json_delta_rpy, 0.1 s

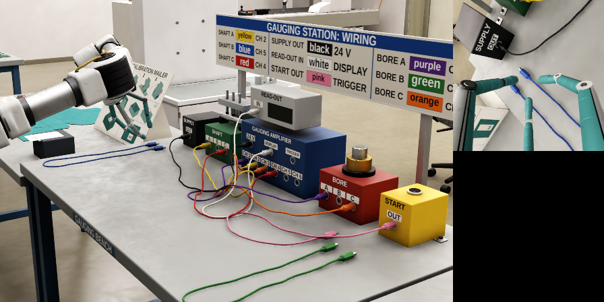R 642 225 924, 56 12 -82, -81 -16 -57, 43, tips 0 -28 199, 24 14 199, -24 14 200. Base. Camera 98 -1719 1447, 38 88 -28, 92 -40 -1

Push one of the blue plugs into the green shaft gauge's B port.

{"arm": {"position": {"x": 5.7, "y": 2.1, "z": -3.5}}, "base": {"forward": 0.0, "left": -0.4, "turn_left": 0.0}}
